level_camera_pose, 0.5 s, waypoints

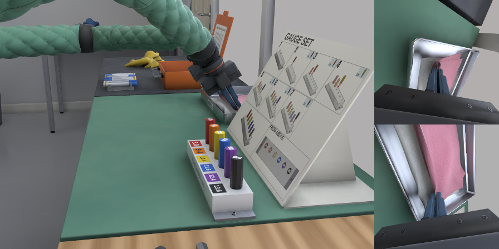R 143 322 1179, 52 85 9, 84 -53 14, 3. L 111 321 1368, 51 85 9, 84 -52 14, 3. Base. Camera 362, 0 31 95, 100 0 0
R536580545552585509584447514003 L528580592551585509584448514003 B500500500

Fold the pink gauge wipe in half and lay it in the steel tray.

R532583544552585508584448514021 L525583592551585509584448514024
